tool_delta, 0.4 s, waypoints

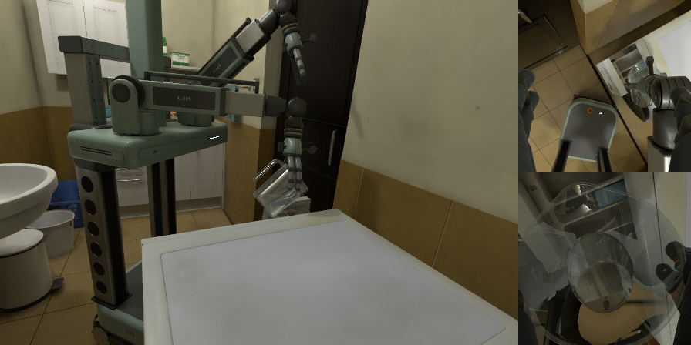R 117 273 791, -2 97 -24, 14 -24 -96, 115, tips 0 -70 146, 12 66 149, -12 59 148. L 152 -72 990, 33 93 -15, -13 -12 -98, 126, tips 0 75 145, 12 -74 147, -12 -74 147. Camera 350, 2 29 96, 100 -7 0

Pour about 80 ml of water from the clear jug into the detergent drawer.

R500501500500497500485t500517504i500488503m500474501 L500500500
